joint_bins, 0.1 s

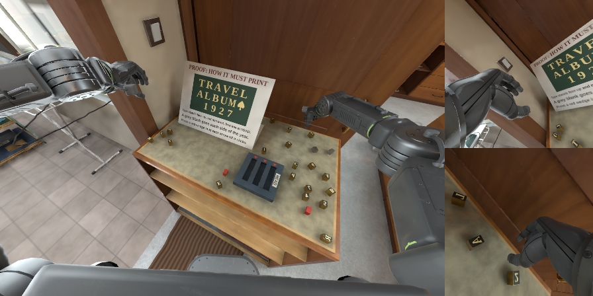R joints 85 38 -102 45 82 -42 28, 714 -378 62, 0 1 -100, 98 -21 -1, 18, tips 13 18 104, 12 61 105, 5 37 62, -8 34 56, -18 33 50. L joints 131 70 -117 126 49 -58 70, 544 262 316, 47 -1 -88, -88 0 -47, 31, tips 13 -18 104, 18 -61 105, 3 -61 105, -10 -62 102, -23 -64 92. Torso joints 734. Base. Camera 131 4 540, 64 3 -76, 5 -100 0

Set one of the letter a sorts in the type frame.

128 128 128 128 128 128 128 59 128 128 128 128 128 128 128 128 128 128 128 128 128 128 128 128 128 128 128 128 128 128 98 128 128 128 128 128 128 128 128 128 128 128 128 128 128 128 128 128 128 128
